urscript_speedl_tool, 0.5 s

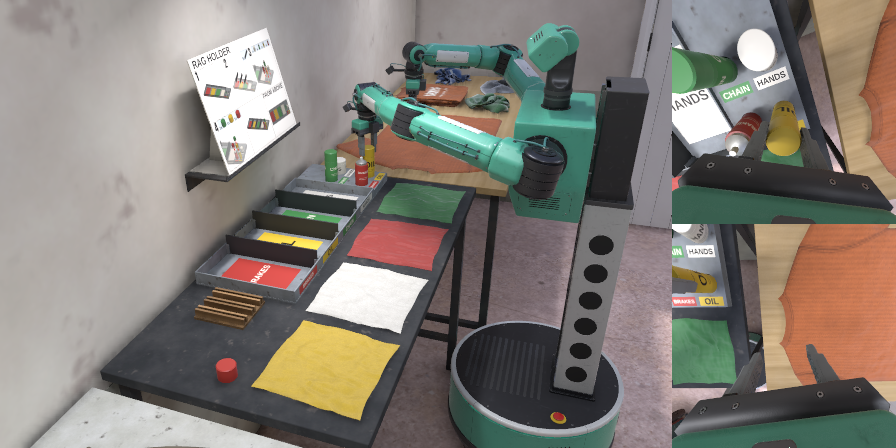R 263 698 2191, 0 100 0, 19 0 98, 63. L 89 796 2045, 1 100 0, 78 0 63, 44. Base. Camera 922, -1 47 88, 100 3 0

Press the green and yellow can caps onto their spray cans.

speedl(in_tool([-0.001, 0.000, -0.001, 0.00, 0.00, 0.00]), a=5) # right
rq_move(108) # right
speedl(in_tool([0.000, 0.001, 0.018, 0.00, 0.00, 0.00]), a=5) # left
rq_move(160) # left
set_base([0.000, 0.000, 0.000])
